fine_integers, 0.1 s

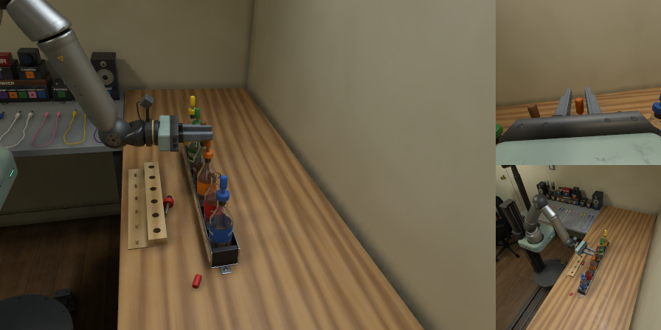R 665 -55 243, 100 -9 -1, -9 -100 0, 25. Base. Camera 516 -839 655, 27 80 -53, 96 -27 9
66536,-5468,24336,21841,-988,21672,2483,0,0,0

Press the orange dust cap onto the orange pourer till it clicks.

66599,-5476,24711,21831,-988,21681,2483,-1,-10,-2
